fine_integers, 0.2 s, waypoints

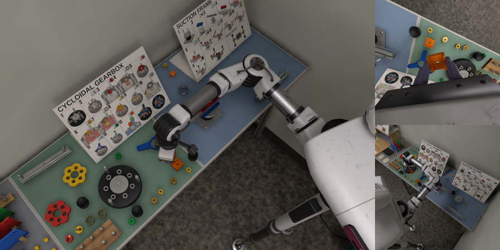R 471 458 192, 0 0 -100, -84 54 0, 39. Base. Camera 79 569 1227, 41 -19 -89, -39 -92 1
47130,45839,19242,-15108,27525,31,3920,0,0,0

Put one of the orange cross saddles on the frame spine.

50309,42859,19860,-12795,28767,-44,2923,-1,0,0
